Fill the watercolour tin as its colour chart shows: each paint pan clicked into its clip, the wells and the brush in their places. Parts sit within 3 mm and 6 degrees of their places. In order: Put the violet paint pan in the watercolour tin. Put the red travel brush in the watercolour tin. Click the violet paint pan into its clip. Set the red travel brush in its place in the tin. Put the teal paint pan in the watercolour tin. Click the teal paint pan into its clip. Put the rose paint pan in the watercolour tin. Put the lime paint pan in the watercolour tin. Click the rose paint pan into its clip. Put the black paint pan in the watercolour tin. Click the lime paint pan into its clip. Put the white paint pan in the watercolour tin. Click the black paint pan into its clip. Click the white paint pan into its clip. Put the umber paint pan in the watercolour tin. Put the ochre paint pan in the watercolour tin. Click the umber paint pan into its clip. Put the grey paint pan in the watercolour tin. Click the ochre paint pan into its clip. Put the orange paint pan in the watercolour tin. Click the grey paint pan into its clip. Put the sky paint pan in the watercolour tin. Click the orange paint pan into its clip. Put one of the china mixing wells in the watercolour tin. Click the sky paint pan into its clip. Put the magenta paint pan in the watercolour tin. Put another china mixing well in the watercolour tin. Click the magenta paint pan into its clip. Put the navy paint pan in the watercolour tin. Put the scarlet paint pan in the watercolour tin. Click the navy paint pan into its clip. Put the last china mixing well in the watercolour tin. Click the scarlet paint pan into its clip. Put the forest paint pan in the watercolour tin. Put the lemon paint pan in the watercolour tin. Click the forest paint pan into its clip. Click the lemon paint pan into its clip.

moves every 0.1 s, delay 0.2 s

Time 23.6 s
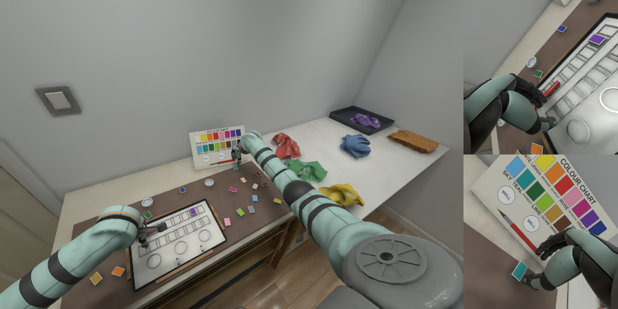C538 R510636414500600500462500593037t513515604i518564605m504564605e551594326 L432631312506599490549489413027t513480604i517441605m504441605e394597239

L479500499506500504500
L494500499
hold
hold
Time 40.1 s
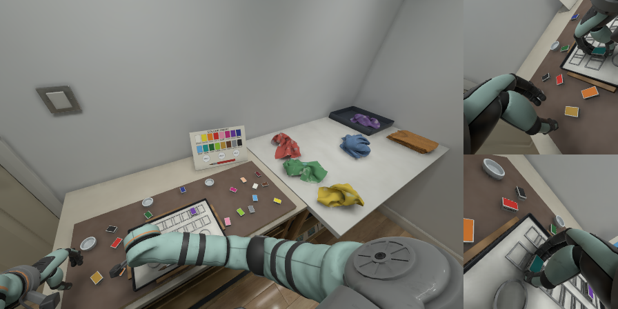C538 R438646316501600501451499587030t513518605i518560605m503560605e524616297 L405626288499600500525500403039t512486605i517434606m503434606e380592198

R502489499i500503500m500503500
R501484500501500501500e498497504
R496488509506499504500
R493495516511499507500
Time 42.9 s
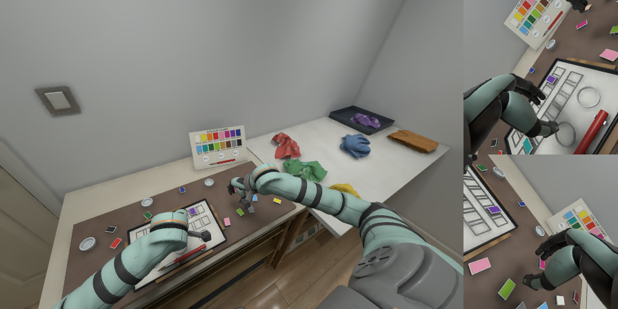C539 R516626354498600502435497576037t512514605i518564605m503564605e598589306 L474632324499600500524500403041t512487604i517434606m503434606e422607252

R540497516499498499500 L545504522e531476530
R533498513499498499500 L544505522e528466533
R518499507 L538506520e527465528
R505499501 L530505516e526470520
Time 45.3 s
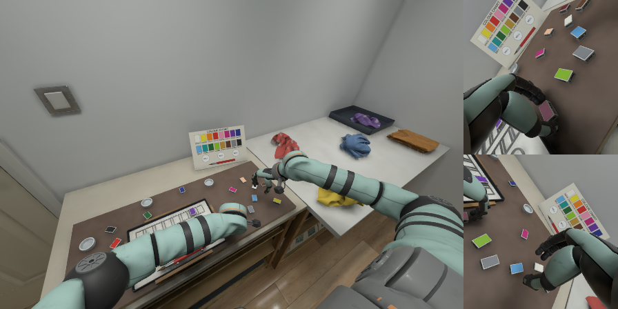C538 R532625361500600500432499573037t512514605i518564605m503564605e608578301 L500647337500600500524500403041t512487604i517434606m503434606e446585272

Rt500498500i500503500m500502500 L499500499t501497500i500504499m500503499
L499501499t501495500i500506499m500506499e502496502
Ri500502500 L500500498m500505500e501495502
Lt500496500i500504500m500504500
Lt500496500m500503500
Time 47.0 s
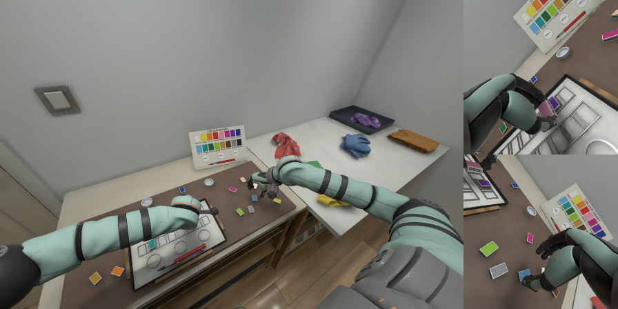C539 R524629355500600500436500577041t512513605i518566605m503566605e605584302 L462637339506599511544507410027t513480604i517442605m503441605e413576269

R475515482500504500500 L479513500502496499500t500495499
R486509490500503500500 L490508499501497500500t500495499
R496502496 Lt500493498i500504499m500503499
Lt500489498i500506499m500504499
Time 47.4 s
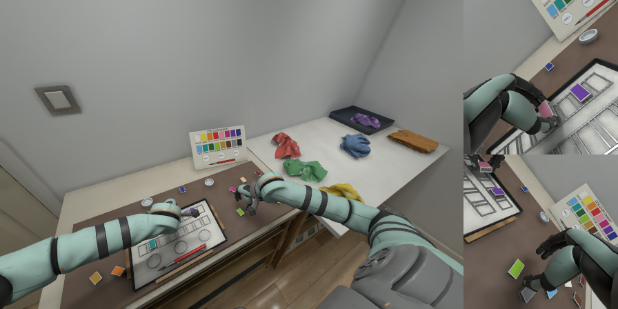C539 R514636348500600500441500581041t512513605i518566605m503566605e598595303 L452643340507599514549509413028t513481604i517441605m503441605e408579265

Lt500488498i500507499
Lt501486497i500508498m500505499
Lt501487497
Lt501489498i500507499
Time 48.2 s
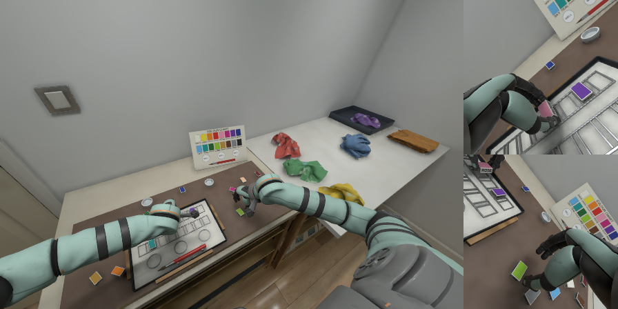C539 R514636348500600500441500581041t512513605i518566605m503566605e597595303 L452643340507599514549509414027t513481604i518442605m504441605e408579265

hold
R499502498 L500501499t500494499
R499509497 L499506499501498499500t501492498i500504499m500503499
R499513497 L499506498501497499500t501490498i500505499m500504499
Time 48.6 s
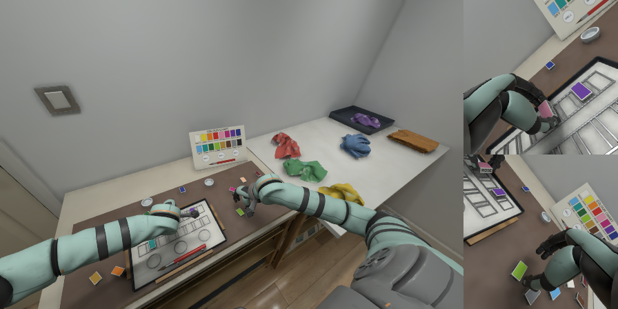C539 R513637348500600500441500581041t512513605i518566605m503566605e597596303 L452643340507599514549509414028t512481604i518442605m503441605e408579265

R498513497 L499502496i500506499
R499512498 L499500495498500501500t501489498i499507499
R499511498 L499500498493500503500
R499508498 L501500500491500504500
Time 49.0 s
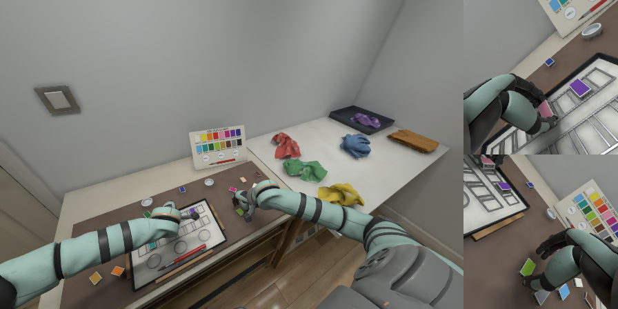C539 R513643348500600500441500581041t512513605i518566605m503566605e596599300 L452645339507599514552508415027t513481604i518442605m503441605e409581264

R500506499 L501501501491500504500t500491498i500506498
R500503499 L500500501494500503500t500493498
L500499499t500494499i500505499m500503500
Lt500492498
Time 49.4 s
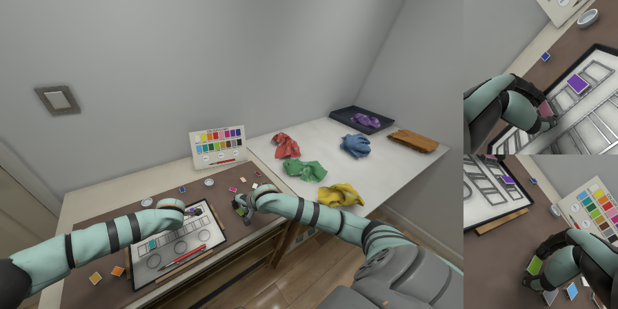C539 R513647347500600500441500581041t512513605i518566605m503566605e595600299 L452646339501600501551501414027t513481604i518442605m503441605e413579267

L500499498500500500500t500488498i500507499m500504499
hold
Lt500490498
R500499499t500506500i500495500m500495500 Lt500495499i500503499m500502500
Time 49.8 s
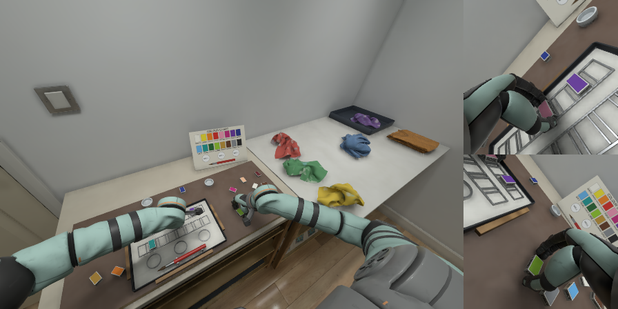C539 R513647347500600500441500581041t512513605i518566605m503566605e595601299 L452646339501600501551501414027t513481604i518442605m503441605e413579268

R500500499 L500500499t501500500i499500500m500500501
R500500499i500495500m500495500 Lt500501500i500499500m500499500
Rt500501500i500499500m500499500 Lt500501500i500498500m500498500
R499499499t501507498i500495499m500497499 Lt500502500i500498500m500497500
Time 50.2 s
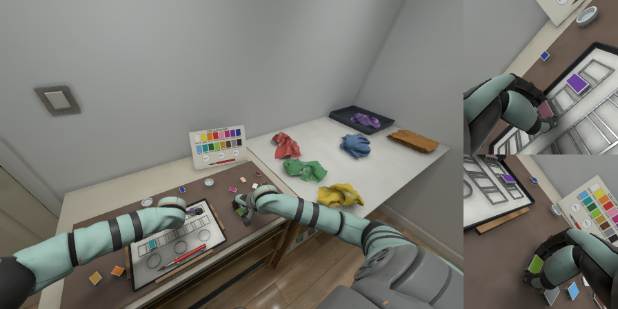C538 R513647348500600500441500581031t512518605i518562605m503562605e595601299 L452646340501600501551501414029t513482605i517441605m503441605e413579268

Rt500502500i500498500m500497500 L500499498t500503500i500497500m500496501
Rt501507498i500495499m500497499 L500494498t500503500i500497500m500495501
Rt501517496i500489498m500494499 L499485499t500502500i500497500m500497500
Rt502525492i499485496m500492497 L502484494496500498500
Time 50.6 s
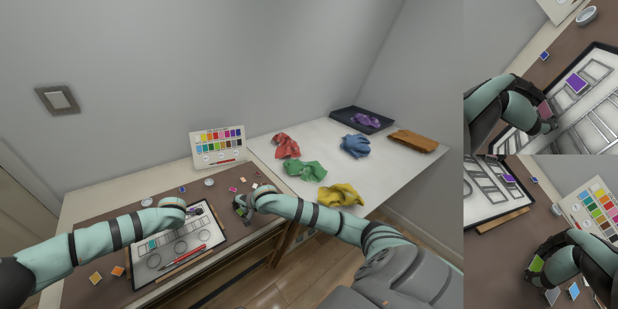C539 R513647348500600500441500581028t513519604i518560605m503560605e595601299 L452645339501600501551500414035t513485605i518438605m503437606e413579268

Rt502522493i499486496 L508491486489502495500
Rt502520494 L509500485489503495500
Rt501517495i500489497m501493498 L505509492494501497500
Rt501514497i500490498m501495499 L501511498
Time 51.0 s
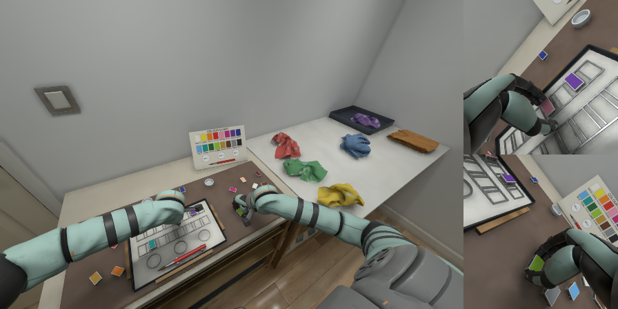C539 R513647348500600500441500581026t513521604i517559605m503559605e595601299 L455642335506599490549488414037t513486605i518436605m503436605e412577268

Rt501512497i500492498m501496499 L500509498
Rt500509498i500494499m500496499 L500503497
Rt500508498i500495499m500497499 L500493497
R496493498t500507499 L493485497499497500500m501500501
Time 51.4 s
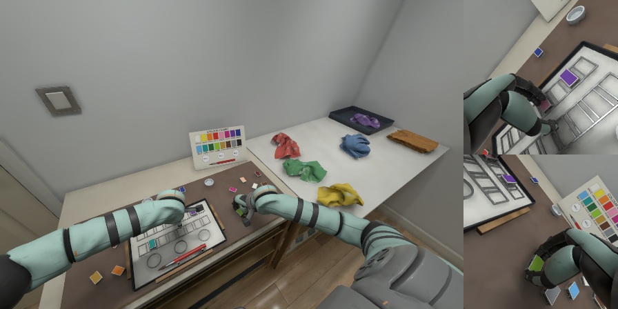C538 R513647348500600500441500581027t513520604i518559605m504559605e595601300 L455643335506599489549487414038t513486605i518435605m503435605e412578268

R490482494t500507499i500496499 L480480496501490501500e487486498
R478476489501501501500t501508498i500495499 L469483494502485501500e484487495
R464477484501502502500t501509498 L463489493502483501500
R455483481500503503500 L461493493502483501500m499500500
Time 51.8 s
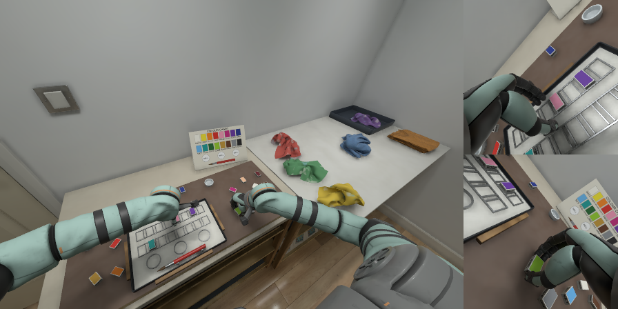C539 R508642345499600500442499581027t512519604i518559605m503559605e592602301 L447637333507599491560489421038t513486605i518436605m504435606e407573266

R451488481500503504500t501510498i500494499m500496499 L460495494502483502500
R451492480500502504500t501511498i500493499 L460496495501482503500
R452495480500502503500 L462496494501482502500
R452497480500502504500 L462497494501483502500
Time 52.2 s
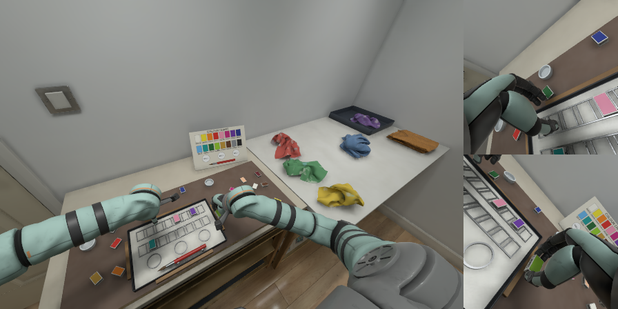C538 R487637337494600500445496584027t513520604i518559605m503559605e574611304 L430635331506600495580492440038t513486605i518436605m503436606e400571262

R451499479500502504500 L461498493501483503500
R452502479500503504500t500508498i499495498m500497499 L461498493501483503500
R453506479501503504500t500507499i499496499 L461499494501483503500
R460510482501502503500t500506499i500497499m500498500e466503494 L463501495501483503500
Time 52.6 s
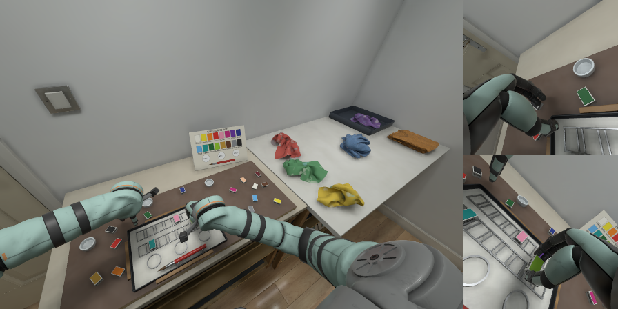C538 R465637329489599500449494586027t513520604i518559605m503559605e553618301 L412635329504600499593496463038t513486605i518436605m503436606e395570259

R471513487500501503500t501508498i500496499 L466503495501484503500
R484511493t501509498i500495499m500497499 L475502496500489503500
R495505497t501508498 L490500498500495502500
Rt501509498i500494499m500496499
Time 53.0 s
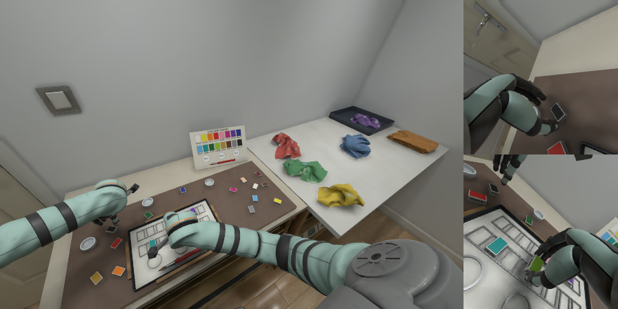C538 R451642323486599501451492587027t513520604i518559605m503560606e542619299 L398636328500600500599500485038t513486605i518436605m503436606e394571257

Rt501510498i500493499 L501498499
Rt501512498m500496499 L501498499
hold
R501499500t500510498
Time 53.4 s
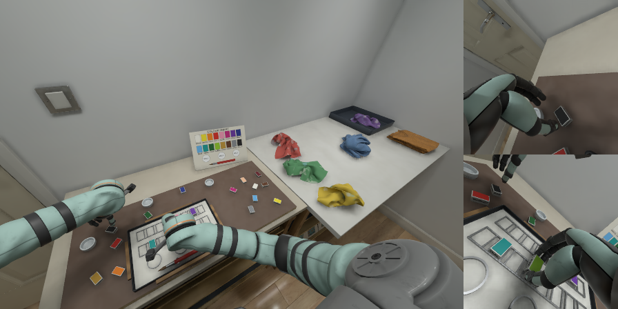C538 R451643323485599501451492587027t513520604i518559605m503559605e542619299 L397636327500600500599500486038t513486605i518436605m503436606e394571257

Rt500508498i500495499m500497499 L502498499
R502499500t500506499i500496499
Rt500504499i500497499m500498499
Rt500504499
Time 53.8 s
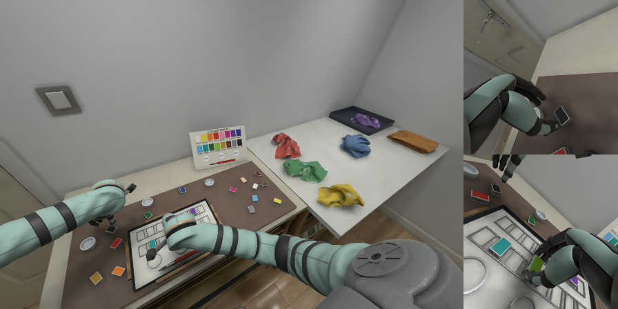C538 R451643324485599501451492587027t513520605i518559605m503559605e542619299 L397636327500600500599500486038t513486605i518436605m503436606e394571257

R500498499
R500499499t501508498i499496499 L501500500t500502500i500498500m500498500
R501503499t501513497i499493499m500496499 L500506500
R502506499500500501500t501514497i499492499 L500512501
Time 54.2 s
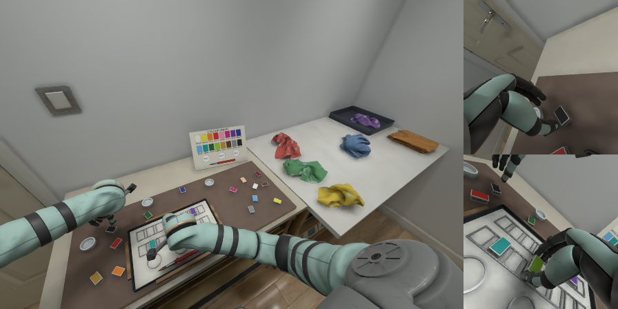C538 R451643324485599501451492587028t513519604i518559605m503559605e542619299 L398636328500600500599500486038t513486605i518436605m503435606e394571258

R503504499t501514497i500491498m501495499 L501514501500500499500
R505501498500500500500 L500513500e505504503
R503500498500500495500t501511498i500492498 L500511500e505504503
R500500499499500490500t500510498i500494499m500496499 L500509500
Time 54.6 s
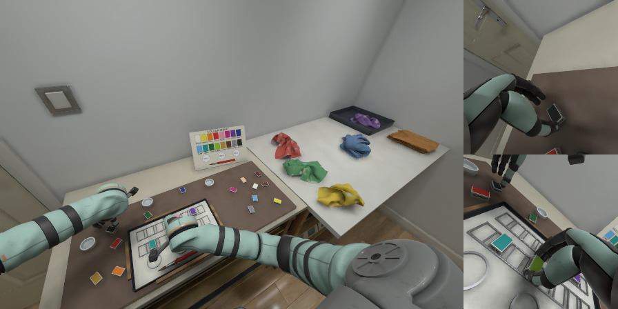C538 R453645323486599501451492587026t513520604i518559605m504559605e544620298 L397643328500600500599500486041t513487605i518434605m503434606e397573258

R498501500499500490500t500508498i500495499m500497499 L500508499
R498501500500500492500t500507499i500495499 L500505499
R499499499500501495500t500506499i500496499 L502501499
Rt500505499m500498499 L502499499
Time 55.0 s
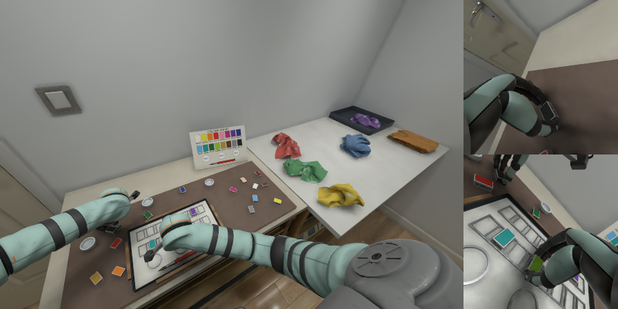C538 R452646323498600500450499587027t513520604i518559605m504559605e538619298 L397647329501600500599499486041t513487605i518434605m503434606e398576259

R501499499500500500500i499497499
Rt500506499
Rt500505499m500498500 Lt500497500i500503500m500504500
Rt500502500i500499500m500499500 L500499499t500494500i500505500m500506500
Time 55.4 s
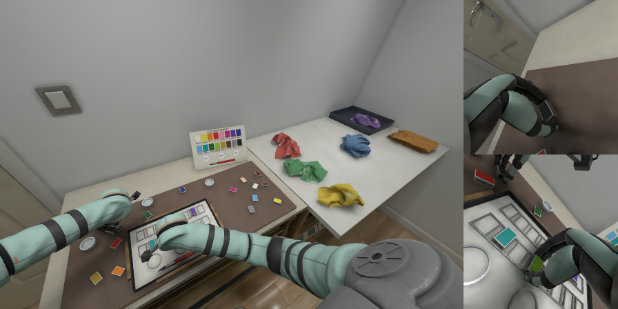C538 R452646323500600500451500587028t513519604i517559605m504560605e537619297 L397647328500600500599500486041t513487605i518434605m503434606e398576259

Rt500499500i501500500m500501500 L501500499i500505500
Rt500498500i501501500 Lt500495500i500505500m500505500
Rt500498500i500502500m500502500 Li500502499m500502499
Rt500497500i500503500m500503500 L500498499t501489497i500508498m501505498
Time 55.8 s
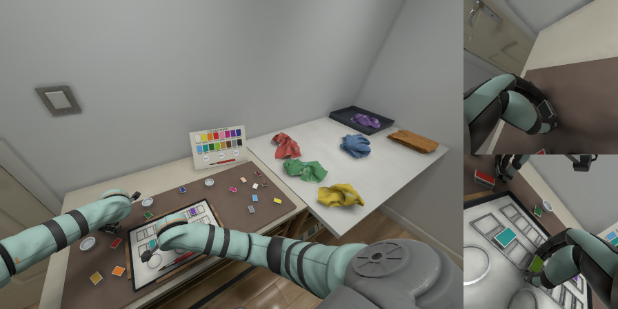C538 R452646323500600500451500587030t513518605i518561605m504561605e537619297 L397647329501600500599499486030t513482605i518440605m503440606e398576259

R501497500t500497500i500503500m500503500 Lt502479494i500513497m501507498
R500490500 Lt502477493i500514497m500508498
R499484501501500501500 Lt501479494m500508498
R496487508507500504500e500494509 Lt501482495i499512497
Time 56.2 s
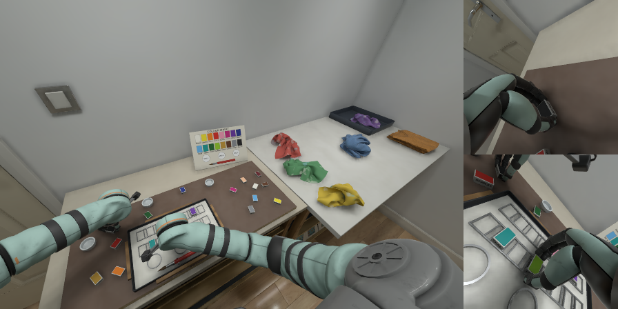C538 R452644323499600500451500587036t512515605i518564605m504564605e536619297 L397647328501600500599500486026t513480604i518441605m503441605e398576259

R493495515513501506500e504492514 Lt501485496i499510497m500506498
R495505511509500505500 Lt501489497i499507498m500505498
R499511503503500502500 Lt501491498i500505499m500503499
R501509499 Lt501493498i500504499
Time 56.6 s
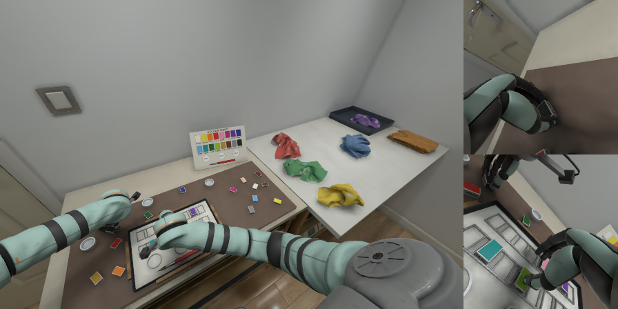C538 R449643329493599512452486586037t512514604i518564605m504564605e538617301 L397648329500600500599500486027t513481604i518442605m503442605e398576259

R501507500 Lt501493499
R500498501 Lt501492498
R502488503 Lt501489498i500506499m500504499
R514482509500505500500 Lt501488498
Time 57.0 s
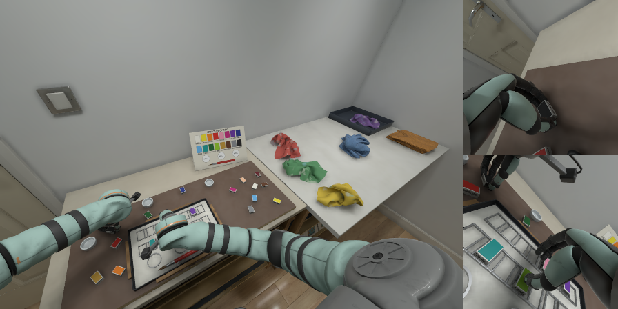C538 R449642329493599512452486587036t512515604i518564605m504564605e537617301 L397648329501600500599499486027t513481604i518441605m503441605e398576259

R529483516500510500500e512502499 Li500507499
R538487522499512499500e518502501
R543491526498514499500e520502500 L503496499t500490498
R544494528498515499500 L508489500500501500500t500492498i499505499m500503499
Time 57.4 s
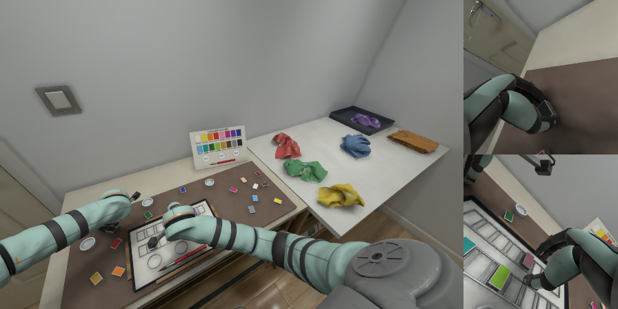C538 R460637336495599511462488592037t512514605i518564605m504564605e542618301 L397647328500600500599500486027t513480604i518441605m503441605e398576259

R544496529499514499500 L516481502501504500500t500493498i499504499
R545497528499514499500e520500500 L529480503501508501500t500495499i500503499m500502499
R545497528498515499500e518499502 L541482504502512501500
R545496528498515499500e516498502 L547486505502515501500t500492499i500505499m500503500
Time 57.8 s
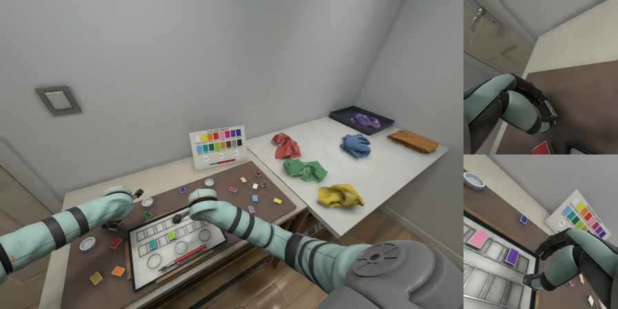C538 R482635350498600509486491599037t512514605i518564605m504564605e552619299 L407641330500600502597501477028t513481604i518441605m503441605e398573260

R545497528498514499500e516497502 L549489506502516501500t500489498i500506499
R544498528498514499500e515496503 L549492505503515500500t501487497i500507498m500504499
R544498528498514499500e514496504 L549494505503515500500t501488497m501505498
R544498528498514500500e513495505 L549496505502515500500t501491498i500506499
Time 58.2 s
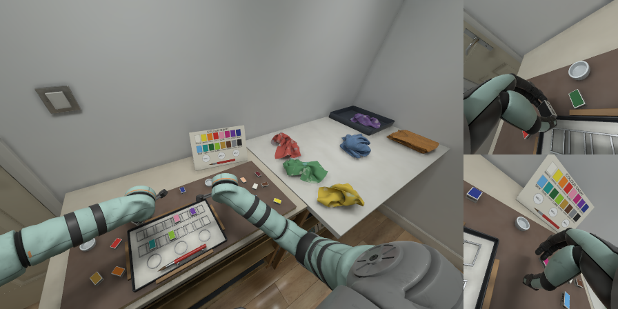C538 R499634361500600506505494600037t512514605i518564605m504564605e559618300 L426637332499600505590503457027t513480604i518441605m503441606e403572264

R544498528499514500500e513493506 L548498505503515500500m500504499
R544499527499515500500e512492507 L549499505503516499500
R543500526499514500500e511491508 L549499505503516499500
R538501524499512500500e509492508 L548501505503515499500t500492498i499505499
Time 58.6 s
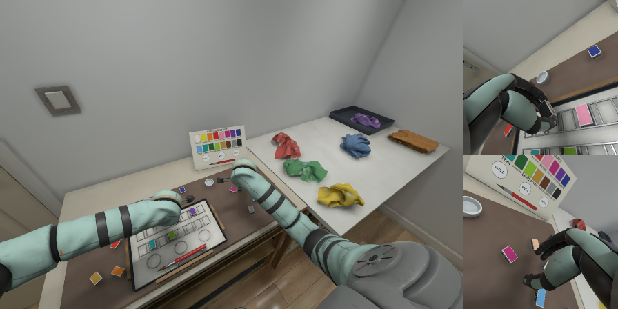C538 R519635374500600502527498596037t512514605i518564605m504564605e565615302 L448636335501600509578505437027t513481604i518441605m503441605e412574269

R531502519499510500500e507492508 L548503505503515499500t500493499
R517501510500506499500 L547505505503515499500
R505498502 L543507504503514499500
L533510503502512499500i500504499m500503499
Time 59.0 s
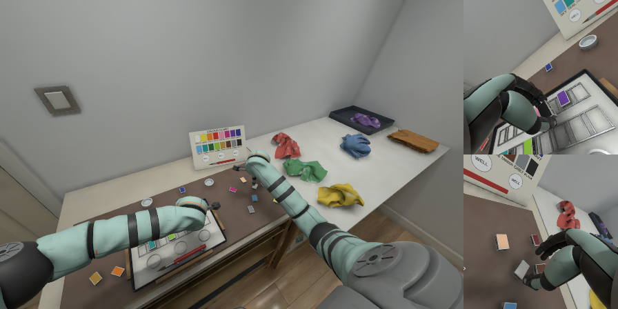C539 R532636382500600500541500591037t512514605i518564605m504564605e569612305 L469638338504599512561508421027t513481604i517441605m503442605e423576273

R499498498500500500500 L522510501502509499500t500493499
L511506500502505499500t500494499i500503500m500502500
R499498499
L499499498500500499500t500495499
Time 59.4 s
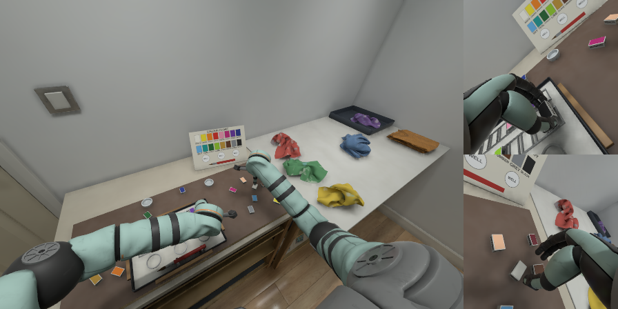C538 R532636382500600500541500591037t512514605i518564605m504564605e569612305 L480643340506599514550509414028t513481605i517441605m503442606e430579273

Li500502499
Lt500496499
Lt500497499i500501499m501502499
R499497498 Li500502500
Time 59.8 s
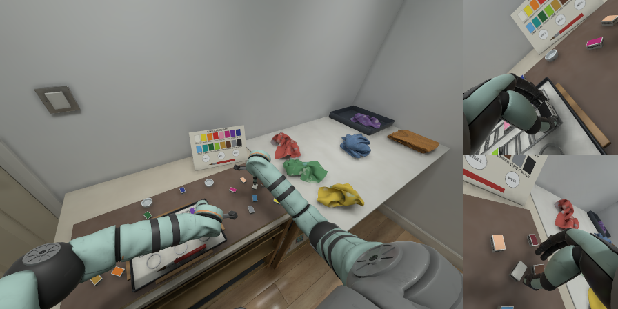C539 R532636382500600500541500591037t512514605i518564605m504564605e569612305 L480643340507599514550509414028t513481605i518441605m503441606e430579273

L498499498t500493499i500504500
Lt501489498i500506499m500504499e500497501
L499498499t501486497i500508498
Lt501489498i500507499
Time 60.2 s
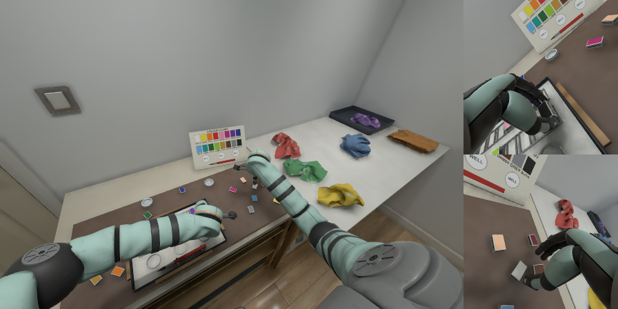C538 R532636382500600500541500591037t512514605i518564605m504564605e568612305 L480643340507599514550509414027t513481604i518441606m504441606e429579273

Lt500490499i500505499
R499502498t500498500i500503500m500502500 L500501499t500492499i500504499m500503499
R499510499 L499505499500501500500t500494499i500503499
R499514500 L499506497t500495499m500502499
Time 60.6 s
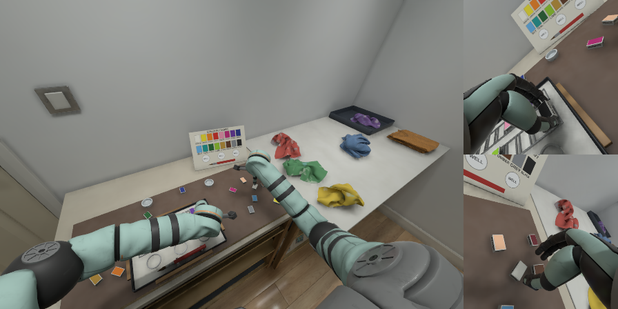C538 R532637382500600500541500591039t512514605i518565605m504565605e568613305 L480644340507599514550509414027t513481605i518441605m503441606e429579273

R499514499 L499503495t500496499i500502499
R499512499 L499500496498500501500t500497499
R499510499 L500499498493500503500i500501500
R499508499500500501500 L501500500491500504500t501494499i499504500m500503499
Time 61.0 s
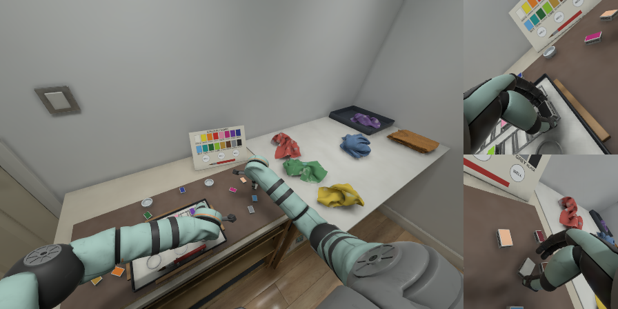C538 R532643382501600500541500591041t512513605i518567605m504566605e569613304 L480646339506599513549508413028t513481605i518441605m503441606e430580273

R499506498 L501501500492500504500t501490498i499507499m500505499
R500503498 L500500500494500504500t501488497i499509498
Lt501489498i500508498
Lt500490498i500507498
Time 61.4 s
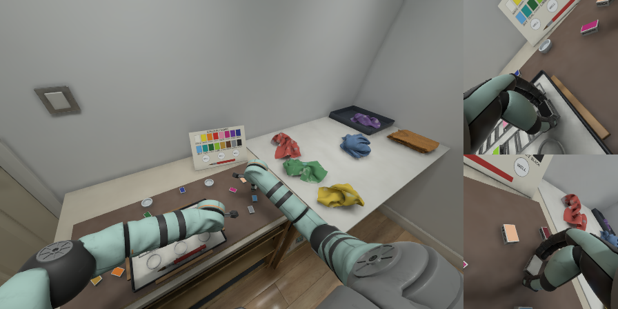C538 R531647382500600500541500591041t512513605i518567605m504566605e569614303 L480646339500600500549500413027t513480604i517441605m503441605e435578274

Lt500491498i500506499
Lt500492498i500505499m500504499
R499499499t500506500i500495500m500495500 Lt500496500i500503500m500502500
R499500499 Lt500499500i500501500m500500501
Ri500495500m500495500 L500500498t500501500i500499500m500499500
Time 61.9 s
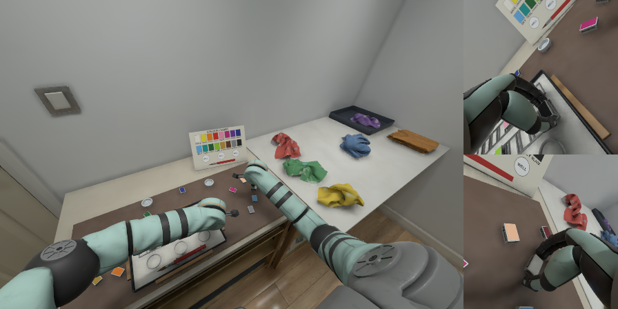C538 R531647382500600500541500591041t512513605i518567605m504566605e569614303 L480646339500600500549500413027t513481604i518441605m503441605e435578274

Rt500504500i500495500m500496500 Lt500501500i500498500m500498500
Rt500504500i500498500m500499500 Lt500502500i500498500m500497500
Rt501513497i499492499m500496499 L499499498t500503500i500497500m500496501
Rt502523493i499487496m500493497 L499494499m500495501
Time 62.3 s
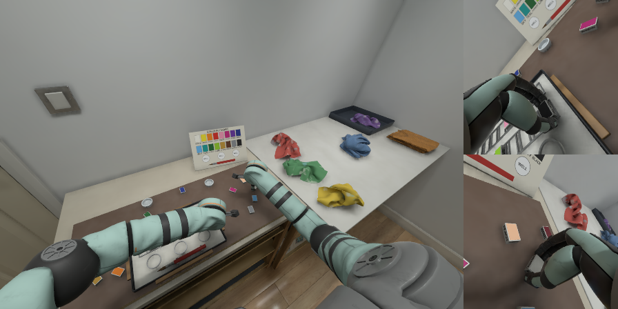C538 R531648382500600500541500591029t513518605i518560605m504560605e569614303 L480646339500600500549500413030t513482605i518439606m503440605e435579274

Rt502520493 L499486499
Rt501517495i500488497m500492498 L496485503504500502500
Rt501515496i500490498m500493499 L491490511510500506500i500499500
Rt501514497 L490499513510499507500e507499502
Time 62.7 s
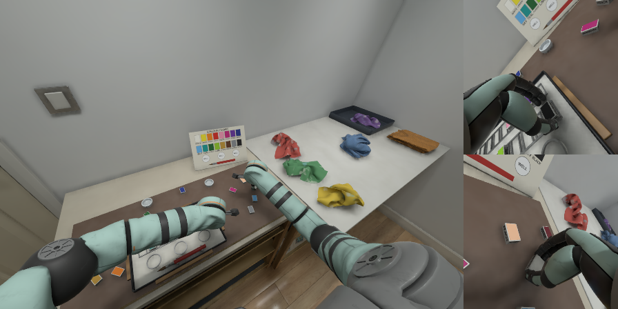C539 R531648382500600500541500591026t513521604i518559605m504560605e569614303 L480643339499600501549501413036t513485605i518437606m503436606e434577275

Rt501513497i499491498m500494498 L495509506505499503500m500501499e509503500
Rt501510498i500493499m500496499 L499510501
Rt501508498i500495499m500497499 L499509498
R495495498500499500500t500507498i500496499 L498503499
